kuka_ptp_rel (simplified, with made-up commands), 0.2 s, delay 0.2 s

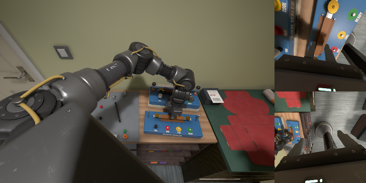R joints 153 42 -119 130 -75 44 -151, 371 -291 1365, 0 0 -100, -61 -79 0, 110. L joints 81 13 -109 78 -68 -5 -77, 545 129 945, 0 0 -100, -79 -61 0, 31. Torso joints 907. Head 40 49. Camera 111 49 1600, 51 42 -75, 64 -77 0

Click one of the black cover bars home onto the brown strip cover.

R: PTP_REL {A1 0.00, A2 0.24, A3 -0.11, A4 0.08, A5 -0.07, A6 -0.11, A7 -0.18}
L: PTP_REL {A1 1.54, A2 4.06, A3 0.09, A4 6.29, A5 -0.90, A6 -0.66, A7 10.22}
L: GRIP(27.8)
